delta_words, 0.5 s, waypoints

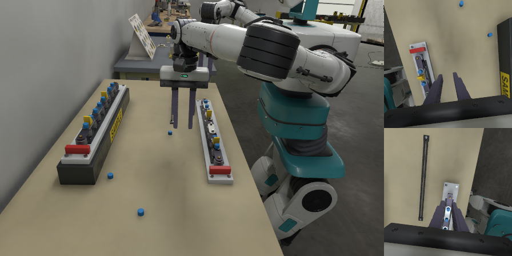R 70 339 1108, 0 100 -1, 100 0 4, 22. L -8 362 720, 1 100 -1, -100 1 -1, 32. Base. Camera 479, 2 46 89, 100 -5 0

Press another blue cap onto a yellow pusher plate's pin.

R left 12 up 46 away 102 tipaway 0 L left 45 down 60 away 125 tipaway 1 ccw 3 tipleft 1 B500500500
